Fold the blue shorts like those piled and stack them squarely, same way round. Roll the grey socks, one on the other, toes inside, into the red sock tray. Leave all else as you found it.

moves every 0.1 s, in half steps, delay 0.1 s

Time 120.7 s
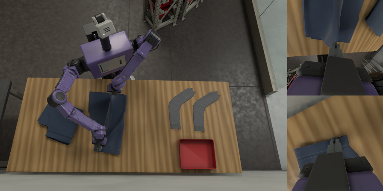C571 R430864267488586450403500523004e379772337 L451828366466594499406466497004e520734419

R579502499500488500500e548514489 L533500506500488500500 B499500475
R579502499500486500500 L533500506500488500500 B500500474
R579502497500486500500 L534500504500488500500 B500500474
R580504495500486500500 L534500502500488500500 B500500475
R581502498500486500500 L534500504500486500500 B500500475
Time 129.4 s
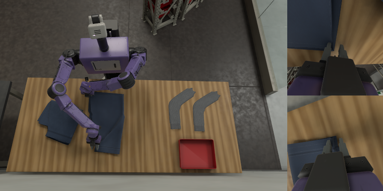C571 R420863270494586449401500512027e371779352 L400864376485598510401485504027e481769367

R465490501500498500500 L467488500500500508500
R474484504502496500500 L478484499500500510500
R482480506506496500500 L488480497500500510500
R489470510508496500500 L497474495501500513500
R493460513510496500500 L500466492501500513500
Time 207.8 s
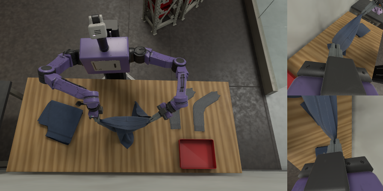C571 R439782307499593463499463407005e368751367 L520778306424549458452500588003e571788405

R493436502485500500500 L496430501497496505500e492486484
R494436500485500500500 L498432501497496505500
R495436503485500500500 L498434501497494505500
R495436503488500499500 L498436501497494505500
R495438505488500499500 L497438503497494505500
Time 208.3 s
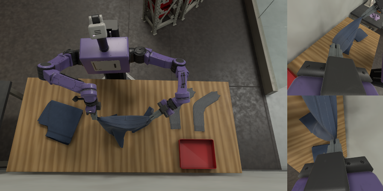C571 R438769307499589455499455411005e369747371 L519765306423545454449500586003e569785402

R495440505488500499500 L497438503497494505500
R495442505487500501500 L497440503497494505500
R495442503487500501500e505486512 L497442503497494505500
R495444503487500501500 L497444503497494505500
R495446503488500499500 L497446503495494505500
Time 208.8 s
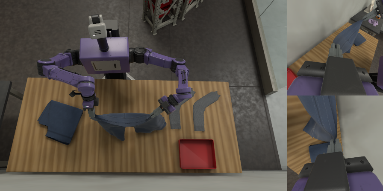C571 R437757308499585447499447415005e370744374 L519753307424541451446500584003e568781401

R493448502490500500500 L497448505
R495450505490500500500 L497450505497496505500e492490490
R497452505490500500500 L499450506497496505500
R497454505490500500500 L499454506497496505500
R497456505490500500500 L499458506497496503500
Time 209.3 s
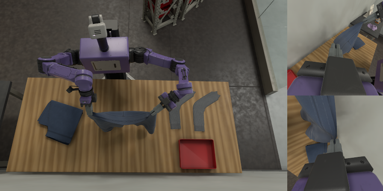C571 R436747308500581442499442419005e371741377 L518743307424538447443500582003e566778399

R495460505492500500500 L499460506497496503500
R495462505492500500500 L497462505497496503500
R497464503492500500500 L497464503497496503500
R497468503e507496504 L499468504497496503500
R497472503494500500500e506498500 L501470504
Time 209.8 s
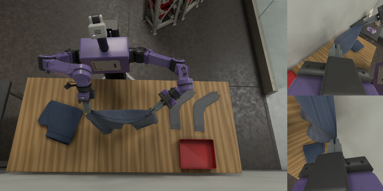C571 R435739309500578437499437422005e372739379 L518735308424535445441500581003e565775398

R497480503e504498501 L500480502
L500488502
L498496500500498500500
R500498500
hold
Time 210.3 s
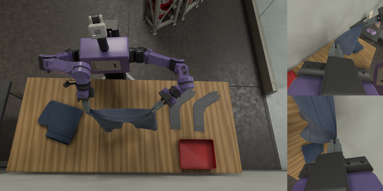C571 R435737309499577436499436423005e373739379 L518733308425534444440500580003e564774398

L500498502
hold
hold
R499498504 L500498502500496500500
R499498506 L501498504500490500500
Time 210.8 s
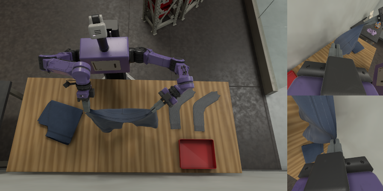C571 R435737309499577436499436423005e373739379 L518733308425534443440500580003e564774398

R498498508502500500500 L500498506500484500500
R498498510 L502498509500480500500
R498498510504500501500 L502500509500478500500
R497500512 L502500509502476500500
R497500512504500499500 L502500509502474500500
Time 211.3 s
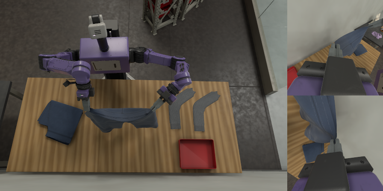C571 R435737311499578437499437422005e373738380 L518733310433534434430500571003e567775403

R495500511504500499500 L502498509500472500500
R495498513504500499500 L501498511500470498500
R495498513504500499500 L501498511500470498500
R497498514504500501500 L503498511500468500500
R497500514506500501500 L505500512502466500500
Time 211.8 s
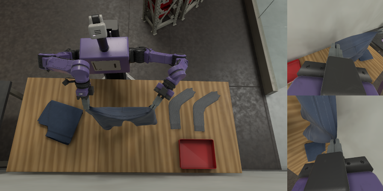C571 R434737313500580440499440420005e372738381 L519733311448535422417500555003e569775408

R497500514506502501500 L505498514500466500500
R497500514506500500500 L505500514502466499500
R496498516504500499500 L503498513500466498500e500496506
R496498516504500499500 L503498513500466498500
R494498515504500499500 L503498513500464500500
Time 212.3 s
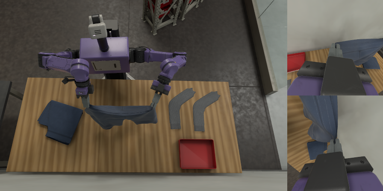C571 R433737316499582443499443418005e372737382 L519733314468536412406500534003e569774411

R497500514506500500500 L504498516500466500500
R497498514 L504498516502466500500
R497498514506500501500 L504500516502468499500
R497498514 L504500516502468499500
R495500513506500501500 L504500516500468498500
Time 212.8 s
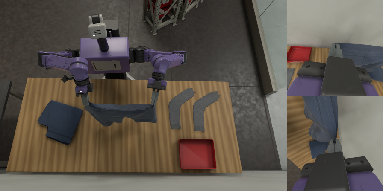C571 R433737319499584446499446416005e372736383 L520733317489537408401500511003e568771411

R497500512504500499500 L505498514500470500500
R497500512504500499500 L503498513500472500500
R498498510504500499500 L503498511502474500500
R496498509 L503498511502476499500
R496498509504500501500 L503500511500478498500
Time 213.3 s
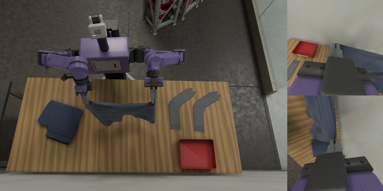C571 R432737321500586449499449414005e372736384 L521733319507538408400500492003e567767411

R496498507 L503498511500482498500
R497498505502502500500 L502498509500486500500
R499500504 L503498505500492500500
hold
hold
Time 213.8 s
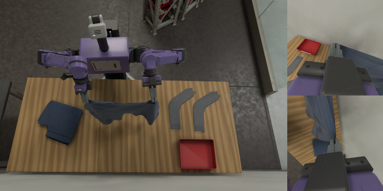C571 R432737322499587450499450413005e372735385 L521733321515538409401500484003e565764411

hold
hold
hold
hold
hold
